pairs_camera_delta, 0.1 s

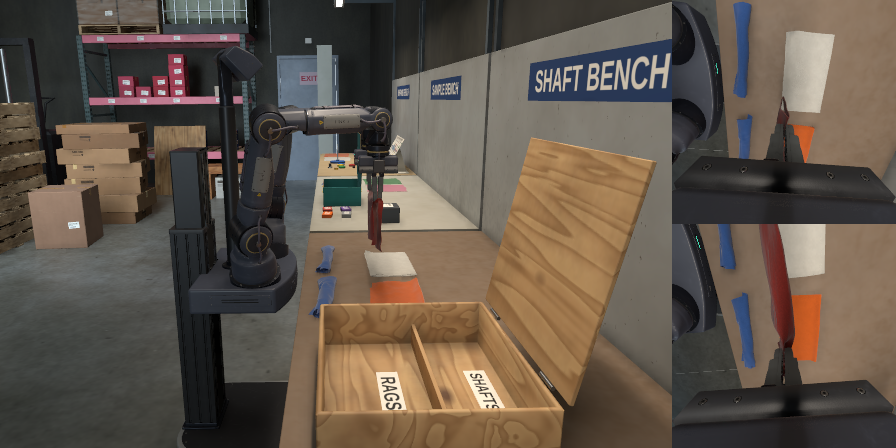R 121 -78 1534, 1 97 23, 100 -1 1, 2. L 116 -123 1724, 1 97 23, 100 -1 1, 2. Base. Camera 1374, -1 -97 -23

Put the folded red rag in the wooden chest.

R: position x=+0 y=+0 z=+0 rotation rx=+0.1 ry=-0.1 rz=+0.0 grip=-2 | L: position x=+0 y=+0 z=+0 rotation rx=+0.0 ry=+0.0 rz=-0.1 grip=-2 | base forward=-7 left=-50 turn_left=+0.0
